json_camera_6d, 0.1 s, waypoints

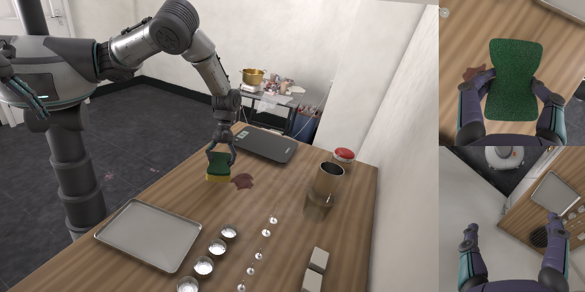R -334 -50 385, -8 84 53, 97 -6 23, 83, tips 0 -50 96, 8 49 97, -8 49 97. L 3 47 666, -10 99 10, -99 -10 1, 37, tips 0 25 96, 8 -23 97, -8 -23 97. Camera 467, 8 -84 -53
{"right": {"position": [-0.334, -0.050, 0.385], "rotation": [-0.226, -0.536, 0.814, 0.971, -0.058, 0.232], "gripper": 0.083, "thumb": [0.000, -0.050, 0.096], "index": [0.008, 0.049, 0.097], "middle": [-0.008, 0.049, 0.097]}, "left": {"position": [0.003, 0.047, 0.666], "rotation": [-0.020, 0.094, -0.995, -0.995, -0.100, 0.010], "gripper": 0.037, "thumb": [0.000, 0.025, 0.096], "index": [0.008, -0.023, 0.097], "middle": [-0.008, -0.023, 0.097]}}

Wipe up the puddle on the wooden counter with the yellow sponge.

{"right": {"position": [-0.335, -0.050, 0.385], "rotation": [-0.227, -0.535, 0.814, 0.971, -0.058, 0.232], "gripper": 0.083, "thumb": [0.000, -0.050, 0.096], "index": [0.008, 0.049, 0.097], "middle": [-0.008, 0.049, 0.097]}, "left": {"position": [0.024, 0.054, 0.670], "rotation": [0.235, 0.099, -0.967, -0.971, 0.053, -0.231], "gripper": 0.026, "thumb": [0.000, 0.022, 0.096], "index": [0.008, -0.021, 0.096], "middle": [-0.008, -0.020, 0.097]}}
